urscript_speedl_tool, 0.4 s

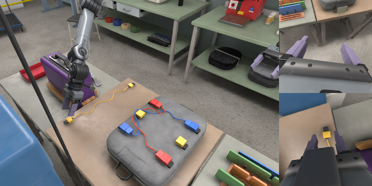R -345 674 628, -36 87 -34, -69 0 73, 50. L 600 527 758, -63 66 -42, -45 13 89, 94. Base. Camera 747, 0 67 75, 100 0 0

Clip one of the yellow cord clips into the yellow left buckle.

speedl(in_tool([0.000, 0.004, 0.010, -0.01, 0.01, 0.03]), a=5) # right
rq_move(120) # right
speedl(in_tool([0.000, 0.000, 0.000, 0.00, 0.00, 0.00]), a=5) # left
rq_move(0) # left
set_base([0.000, 0.000, 0.000])
